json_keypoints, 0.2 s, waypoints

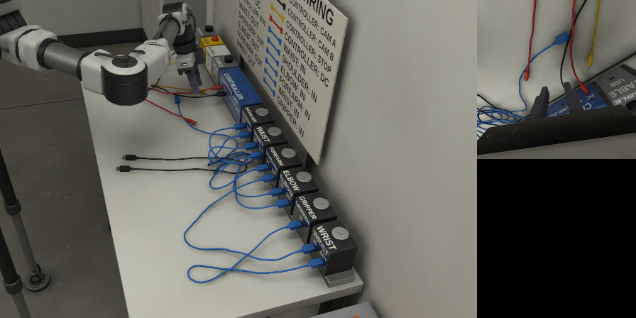R 724 34 886, 25 -7 -97, 41 91 4, 30. Base. Camera 383 -1231 1696, 28 72 -64, 95 -32 6
{"arm": {"points": [694.6, 42.3, 1001.9, 713.8, 10.9, 885.0, 734.3, 56.7, 886.8]}, "base": [0.0, 0.0, 0.000]}

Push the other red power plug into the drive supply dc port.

{"arm": {"points": [679.0, 21.4, 1000.3, 682.0, -12.8, 882.6, 716.1, 24.1, 883.5]}}
